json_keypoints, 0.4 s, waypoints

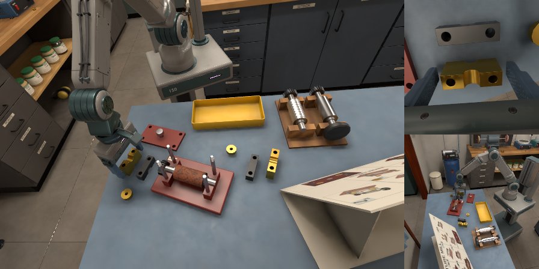R 531 -271 28, 1 -1 -100, 76 -65 1, 91. Camera 947 -120 548, -62 11 -77, 32 94 -12
{"arm": {"points": [530.3, -269.9, 147.7, 488.9, -235.0, 27.1, 573.1, -306.8, 28.2]}}

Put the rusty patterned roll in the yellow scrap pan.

{"arm": {"points": [530.3, -270.5, 167.7, 489.0, -234.9, 47.3, 572.9, -307.0, 48.1]}}
